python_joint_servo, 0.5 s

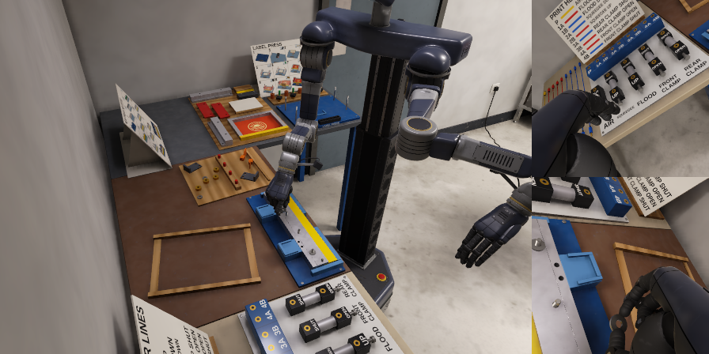R joints -16 13 -12 94 -5 -71 13, 483 -20 107, 0 0 -100, 96 27 0, 7, tips 18 31 106, 18 62 108, 6 44 63, -10 42 56, -22 41 51. L joints 26 87 90 72 -54 -107 -115, 401 560 273, 0 0 -100, -92 38 0, 96, tips 15 12 123, 21 -106 124, 4 -106 125, -13 -107 122, -28 -104 102. Torso joints 734. Base. Camera 1257 632 1014, -58 -55 -60, -68 73 -1
right.servo_j([-0.283, 0.230, -0.203, 1.644, -0.094, -1.234, 0.219])
right.gripper.move(0.007)
right.move_thumb(0.018, 0.031, 0.106)
right.move_index(0.018, 0.062, 0.108)
right.move_middle(0.006, 0.044, 0.063)
right.move_ring(-0.010, 0.042, 0.056)
right.move_little(-0.022, 0.041, 0.051)
left.servo_j([0.448, 1.513, 1.572, 1.252, -0.944, -1.862, -2.015])
left.gripper.move(0.096)
left.move_thumb(0.015, 0.012, 0.123)
left.move_index(0.021, -0.106, 0.124)
left.move_middle(0.004, -0.106, 0.125)
left.move_ring(-0.013, -0.107, 0.122)
left.move_little(-0.028, -0.104, 0.102)
torso.move(0.734)
base.move(0.000, 0.000, 0.000)

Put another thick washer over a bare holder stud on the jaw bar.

right.servo_j([-0.389, 0.275, -0.269, 1.439, -0.119, -1.085, 0.327])
right.gripper.move(0.000)
right.move_thumb(0.017, 0.036, 0.104)
right.move_index(0.019, 0.055, 0.105)
right.move_little(-0.021, 0.041, 0.051)
left.servo_j([0.446, 1.514, 1.572, 1.256, -0.944, -1.864, -2.016])
